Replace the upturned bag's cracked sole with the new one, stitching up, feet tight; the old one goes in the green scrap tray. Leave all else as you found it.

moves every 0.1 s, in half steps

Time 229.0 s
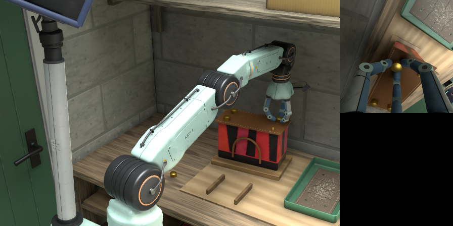C526 R583696634503600503445504416021t500481646i516509646m485510646e522639569

Rt500509496i490495495m509492494
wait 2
R500494500t500504498i495497498m505496498
R500492500500494500500t500499500i500500501m500500501
R500488500500474498500t500498500i502501500m498501500
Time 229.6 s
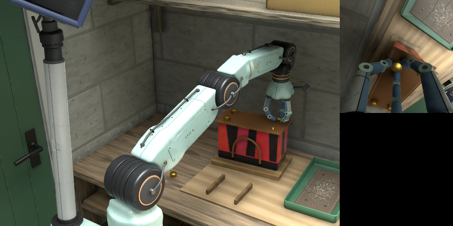C526 R583696634503600503447504415023t500480647i517510647m484510646e522639569

R500488500500450498500t500496500i503501500m497502500
R500494500498420498500t500494500i506503499m494503499
R500502500496396498500
R500500500497384496500i504502500m496502500
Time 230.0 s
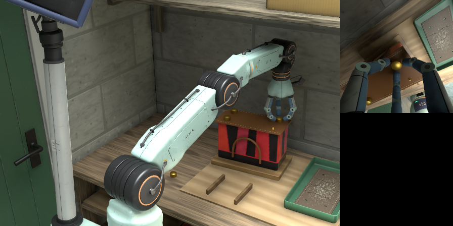C526 R583694634503600503489503401032t500475647i520512647m480512646e522639569

R500500500498384496500
R500500500498382498500t500499500m499500501
R500500500496384498500
R500500500497384496500
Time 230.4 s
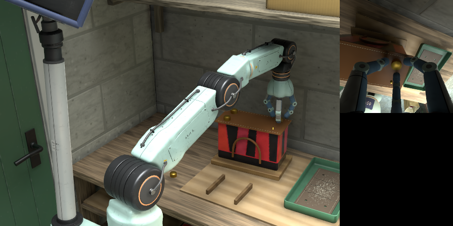C526 R583694634503600503569500428037t500473647i523513647m477514647e522640569

R500500500498382496500
R500500500498382498500
R500500500496384498500
R500500500497382496500
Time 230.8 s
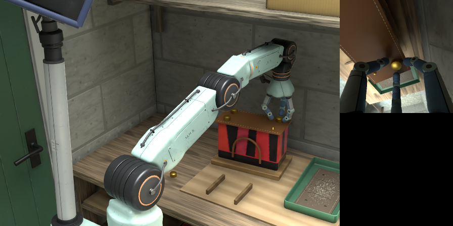C526 R583694634503600503598497517038t500473647i523513647m477514647e522640570

R500500500498382496500
R500500500498382498500
R500500500496384498500
R500500500497384496500
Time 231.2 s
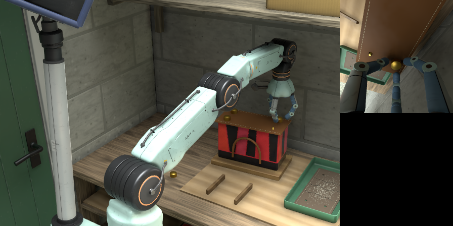C526 R583694634502600503549496587038t500473647i523513647m477514647e522641570

R498500500498384496500
R498500500498382496500
R500500500497384496500
R500500500497384496500
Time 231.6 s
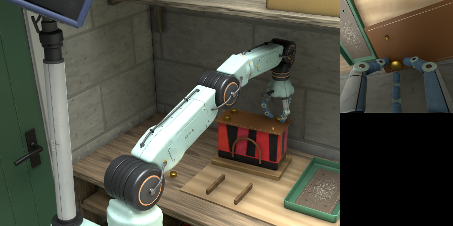C526 R583694634503600503465498594038t500473647i523513647m477514647e522639569

R500500500496382498500
R500498500496382498500
R502500500498384496500
R500502500498382496500
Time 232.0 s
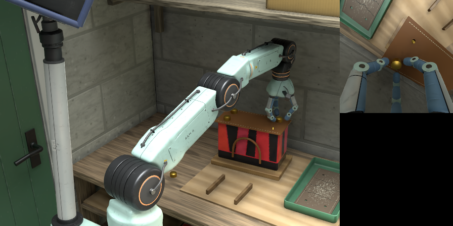C526 R583694634503600503406502533038t500473647i523513647m477514647e522640569

R500502500498384496500
R500506500497382496500
R500510500497392496500
R500508500498432498500
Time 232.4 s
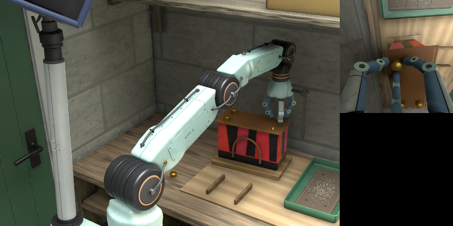C526 R583696634503600503413504451038t500473647i523513647m477514647e522639569

R500502500500476500500
hold
hold
Rt500506500i495497500m506496500
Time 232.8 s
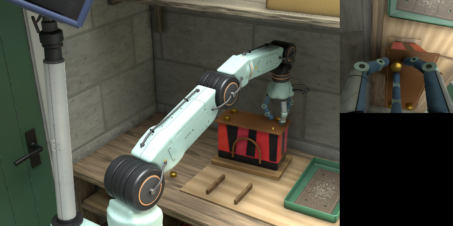C526 R583696634503600503419504442037t500473647i523513647m477513647e522639569

Rt500503499i498499499m502498499
R500500500500502500500t500506498i493496497m508495497
R500500500500506500500t500505500i496498500m505497500
R500500500500520500500t500503501i498499501m503498501
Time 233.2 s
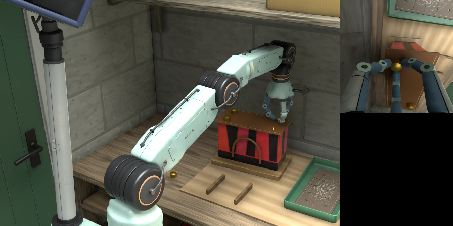C526 R583696634503600503417504445024t500479646i518510646m483510646e522639569

R500500500502536500500t500502501i503502501m498502501
R500502500502570502500t500502498i496498498m504498497
R500502498502602504500t500507496i489494494m510494494
R500502500502616504500t500510495i486492493m514492492
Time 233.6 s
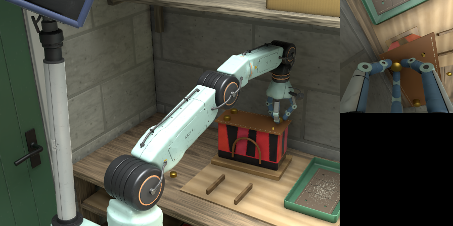C526 R583696634503600503400503501022t500480645i517510645m484509645e522639569

R500500500502618504500m514492493
R500500500504616502500t500510496
R500500498504616502500
R500500498503620504500i488493494m512492493
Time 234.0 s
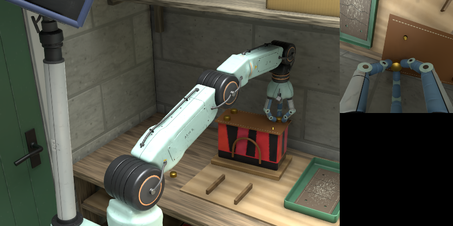C526 R583696634503600503436500577021t500481645i516510645m485509645e522638569

R500500500502620504500m513491493
R500500500502620504500
R498500500503620504500
R498500500503620504500
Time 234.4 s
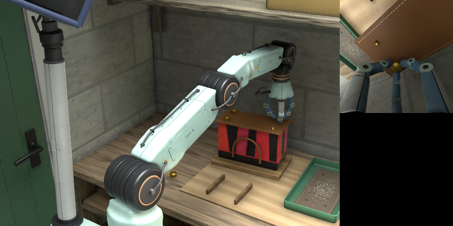C526 R584696634503600503521497598021t500481645i516510645m484509646e522639569

R498500500503618504500
R498500500503616504500
R498500500503618504500
R500500502502618504500
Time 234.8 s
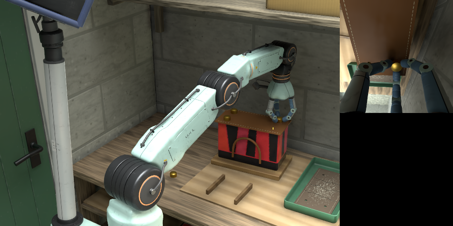C526 R584696634502600503588496547021t500481645i516510645m484509645e522639569

R500500502502616504500
R498500502504620502500
R498500502504620502500
R500500502503618504500
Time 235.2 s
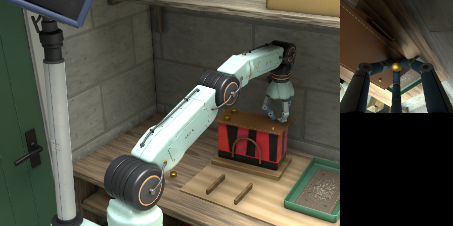C526 R583696634503600503592499461021t500481645i516510645m485509645e522639569

R500500502503620504500
R500500502504620502500
R500500502502620502500
R500500502502618504500
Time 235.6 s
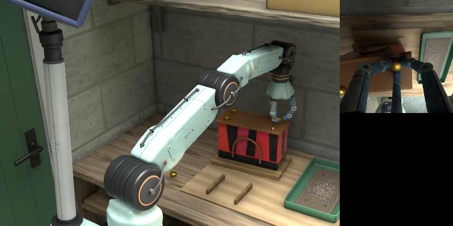C526 R583696634503600503528502404021t500481645i517509645m485510645e522639569

R500500502503618504500
R502500500504620502500m511489493
R502500500502612502500
R502502500502570502500
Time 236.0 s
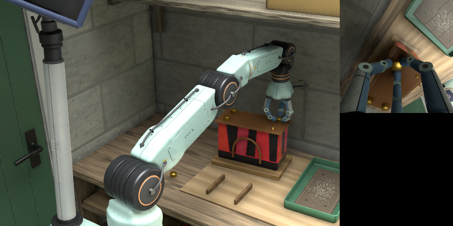C526 R583696634503600503455504411021t500481646i519506645m487510645e522639569

Ri484498493m509488493
R502500500500504500500
R502502500
hold
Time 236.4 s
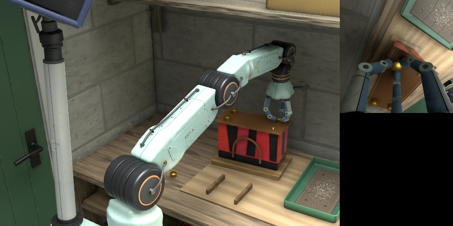C526 R583696634503600503446504416021t500481646i517508645m486509645e522639569

Rt500507496i489497495m508492495
R500498500t500503499i497499499m503497499
R500494500500494500500t500499500i502500500m500501500
R502490500500474500500t500497500i503501500m498502500
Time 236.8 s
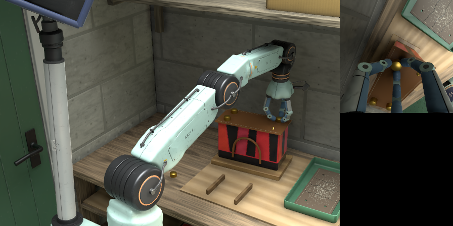C526 R583696634503600503450504414024t500479646i519509645m485510646e522639569

R502490500500452498500t500496500i504502500m496503500
R500494500498426498500
R498498500497404496500t500497500m496502500
R500502500498394496500t500498500i502502501m496501500
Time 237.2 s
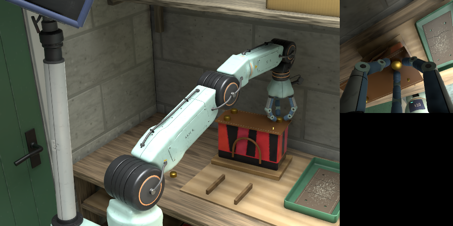C526 R583694634503600503507503400032t500475646i522510645m481513646e522639569

R500500500498392498500i501502501m496501501
R500500500496392498500t500498501i501503501
R500500500497392496500
R500500500498392496500m499500500
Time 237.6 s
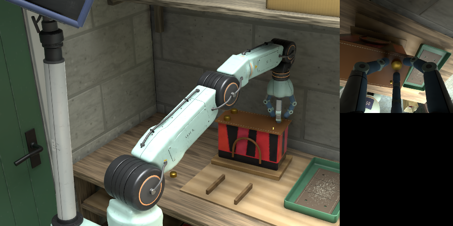C526 R583695634503600503570500428036t500473647i523513646m478513646e522639569

R500500500498392498500m499500500
R500506500498394498500
R500512500498398498500
R500510500498436498500
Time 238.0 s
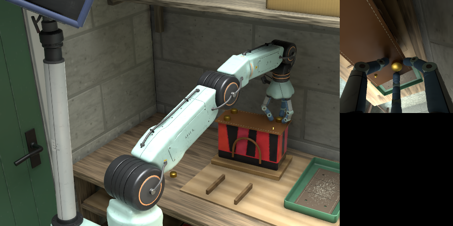C526 R583696634502600503600498499037t500473647i523513646m477513646e522639569

hold
R500500500
R500500500500500500500
hold
Rt500506500i496498500m505497500
Rt500503500i499499500m501499500
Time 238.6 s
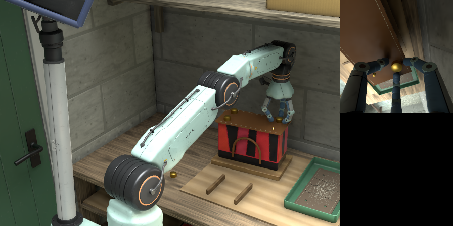C526 R583696634503600503600497509036t500474647i522513646m478513646e522639569

R500500500500502500500t500506498i493496498m507496498
Rt500510495i487492494m513493494
R500500500500506500500t500513494i483490492m517490492
R500500500500518500500t500510496m514492493
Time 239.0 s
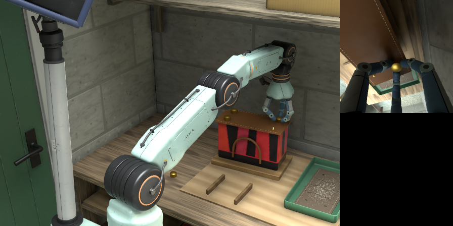C526 R583696634503600503600497507021t500482644i517509645m483510645e522639569

R500500500502536502500i487494494
R500500500502562502500
R500500500502586502500i486496494
R500500502502598502500i484497493m510490494
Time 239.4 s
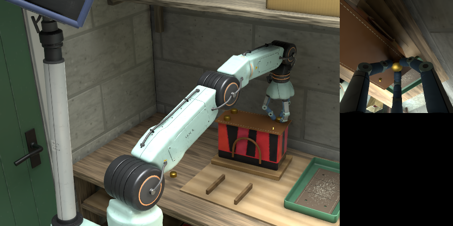C526 R583696634503600503593499464021t500482644i519505645m487513644e522639569

R500500500502600502500i483500494m508487494
R500500500502602502500i483503494m506484494
R500500498502594502500i483507495m504481494
R498500498502560502500i483509495m503478494
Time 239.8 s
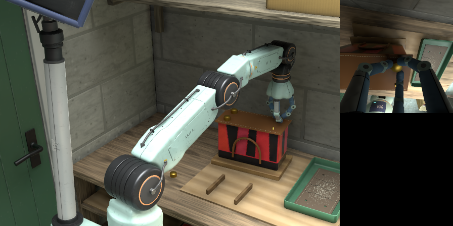C526 R584696634503600503553501415020t500483644i517500643m490517644e522639569

R498500498502524502500i483511495m502477493
hold
hold
Rt500509496i489503496m508482493
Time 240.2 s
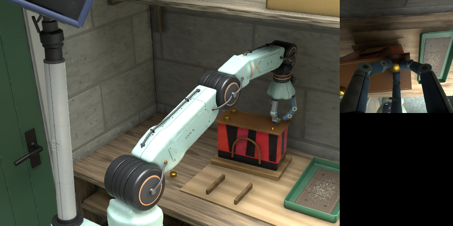C526 R584696634503600504537502407020t500481645i511510643m482510645e522639569

R494502501500504500500i492500497
R494502501500528500500i497496498
R494502501500554502500
R496502503502566504500t500510495i497495498m512484491
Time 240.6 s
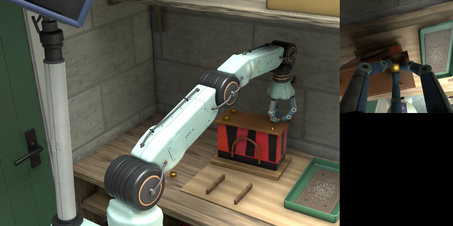C526 R584696633503600503516502401020t500481645i510511643m482510645e522638569

R496502503502564502500
R496502503502542502500i497496498m510484492
hold
Rt500511495i498496499m511484492
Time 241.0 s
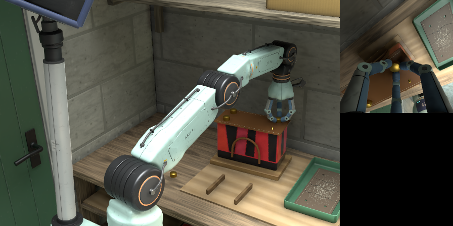C526 R584696633503600503485504401020t500481645i510510643m482510645e522638569

hold
hold
R498500504t500509496i499497499m509488494
R498498504t500503499i499499500m503496499
Rt500499500i501501500m499500500
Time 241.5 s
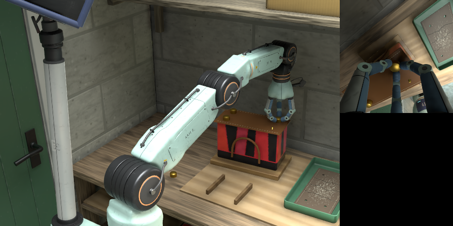C526 R584696634503600503485504401021t500480645i511510644m482511646e522639569

R498494504500498500500t500497500i503502500m497501500
R498480502500492498500t500496500m496501500
R496468502502484496500t500497500
R476464497505470495500t500498500i505501501
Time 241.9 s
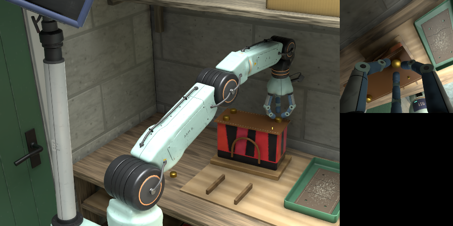C526 R583691634504600505494505400028t500476645i514512644m479512646e521636569

R452466494505454493500t500498500i507501502m498501500
R429472491507442491500t500498501i508501503
R407486489508432487500t500498501i506501502m499501501
R389496485508424483500t500498501m499501501
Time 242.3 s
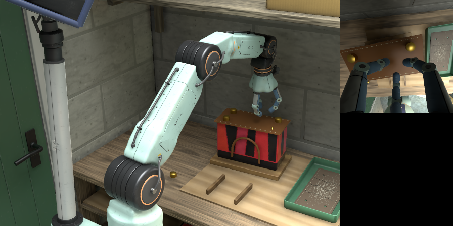C526 R569687633508599512533508406035t500474646i521513646m477513646e508612560

R381500484508420481500
R377502485507414479500i501500500
R375506485503412476500
R377516485499412476500i501500500
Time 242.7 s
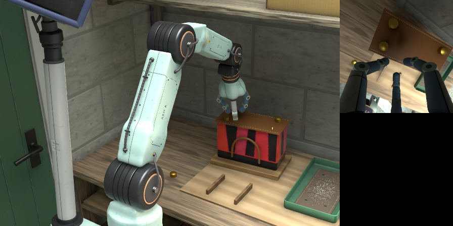C526 R539687630514596525587499451037t500473647i523513646m477513647e490594548

R383532486495412475500
R393548487488412478500
R403566488484412482500
R410578491480412485500
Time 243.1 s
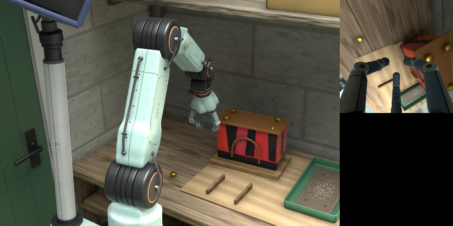C526 R517699627513596526597482516037t500473647i523513646m477513647e481590544

R416588492477414487500
R418592494479414489500
R418592494481414494500
R420588492480416496500
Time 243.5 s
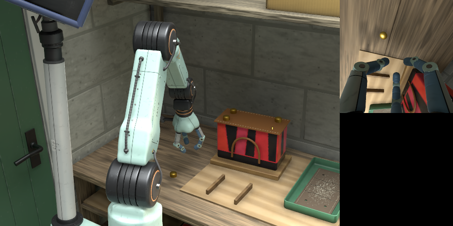C526 R498719625507598517565483574037t500473647i523513646m477513647e479595554

R428582493484422496500
R438572495488430499500
R452554496492448499500
R470532496496468500500
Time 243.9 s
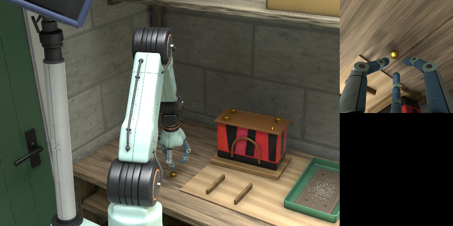C526 R486732624503599510526489596037t500473647i523513646m477513647e477601564

R488512499498486502500
R498504500
R500500500500500500500
hold
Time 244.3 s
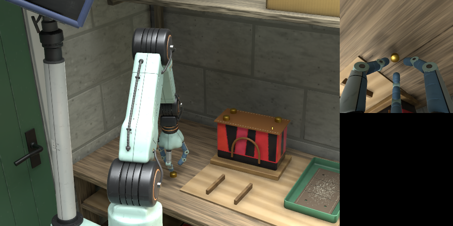C526 R485733624502599510522490597037t500473647i523513646m477513647e476602565

hold
R502512500494500501500
R504528502488500503500
R504538502485500504500
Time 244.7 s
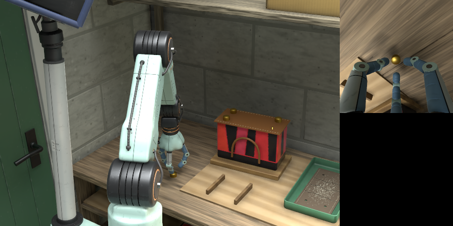C526 R486737624501600504522496598037t500473647i523513646m477513647e477605568

R502538502490500503500
R500532500494500501500
R500524500
R500514500
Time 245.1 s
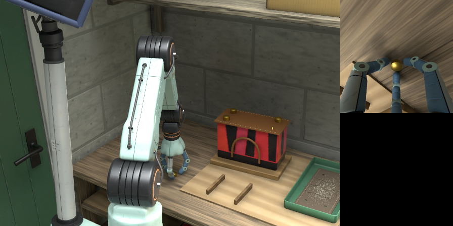C526 R486743624500600500522500598037t500473647i523513646m477513646e478610573

hold
hold
Rt500511500i490494500m509495500
Rt500503499i497498499m504498499
Rt500507498i492495497m510495497
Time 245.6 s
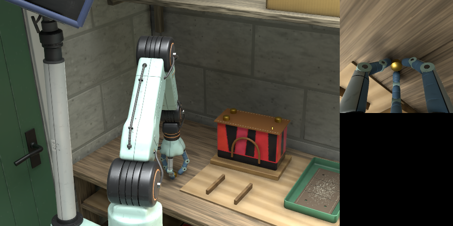C526 R486743624500600500522500598027t500479647i519511647m481511647e478610574

Rt500510495i487493493m514492493
Rt500511496
hold
Ri490493495
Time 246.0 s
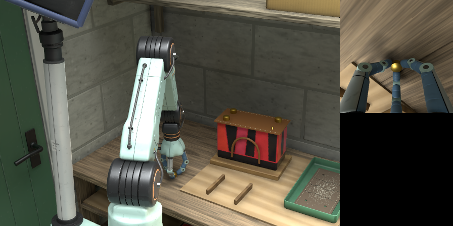C526 R486744624500600500522500598021t500481645i516510645m485509645e478611574

hold
hold
hold
R500490500502498500500
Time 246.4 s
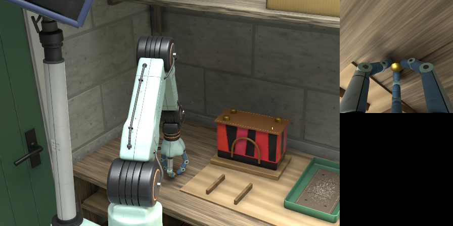C526 R486744624500600500522500598021t500481646i516509645m485509645e478611574

R500476500504494498500
R508456499506484497500
R522434499509468495500
R545422495511452493500
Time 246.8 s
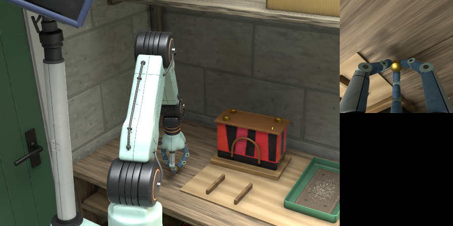C526 R488735624502600505509495599021t500480646i516509645m485509645e478604567

R565418494509440489500
R577420493508434485500
R583420496506432483500
R583420496506432481500
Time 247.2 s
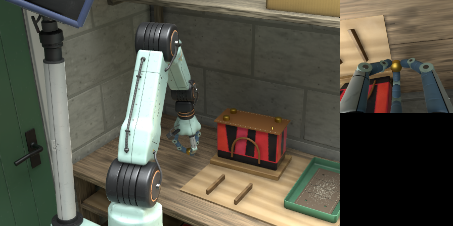C526 R504717623507599513462490592021t500480646i516509645m485509645e481595554

R581420494505430478500
R579420493503432478500
R581420496503434476500
R585424496501432476500i490494496m509493496
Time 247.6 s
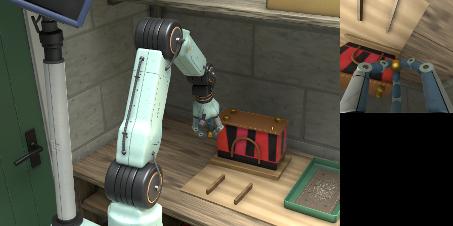C526 R522699622514596522421497561021t500480646i516509645m485509645e482590544

R591430495495430477500
R597444496488430480500
R605460497484430484500
R613474497479428489500
